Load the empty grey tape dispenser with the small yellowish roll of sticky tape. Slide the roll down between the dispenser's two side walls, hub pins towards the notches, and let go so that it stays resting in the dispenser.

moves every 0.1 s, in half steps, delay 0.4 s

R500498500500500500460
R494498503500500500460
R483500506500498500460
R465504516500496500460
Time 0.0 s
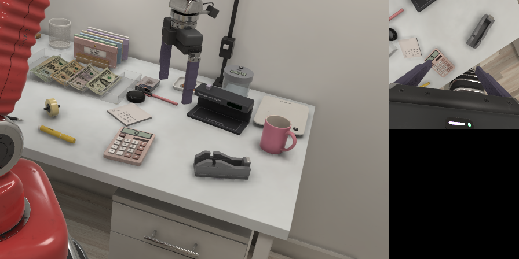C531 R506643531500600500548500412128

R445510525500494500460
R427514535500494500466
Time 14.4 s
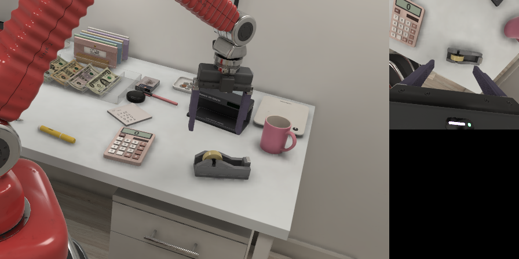C531 R535661519500600499599500512118

hold
hold
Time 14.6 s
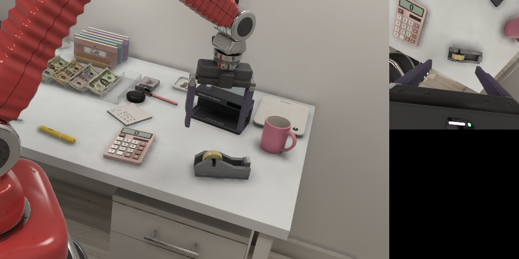C531 R535659518500600499599500512128

hold
hold
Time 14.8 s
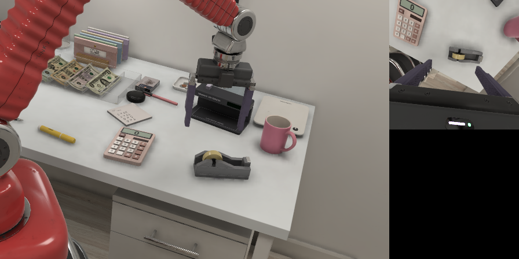C531 R534659518500600499599500512128

hold
hold
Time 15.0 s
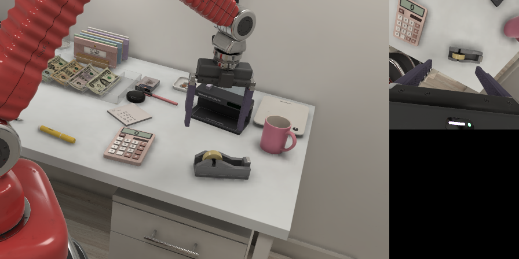C531 R534659518500600499599500512128

hold
hold
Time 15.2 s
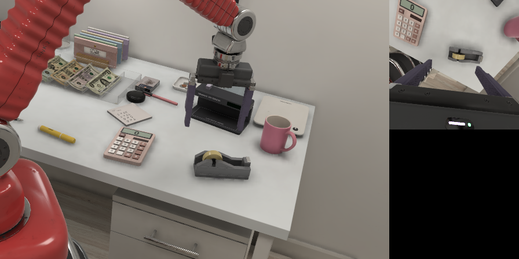C531 R534659518500600499599500512128

hold
hold
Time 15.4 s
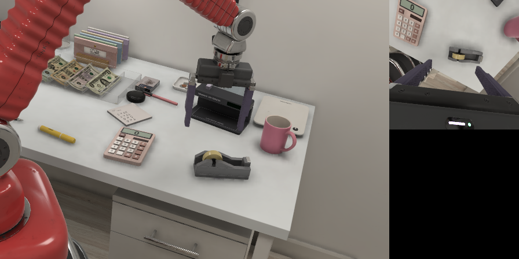C531 R534659518500600499599500512128

done
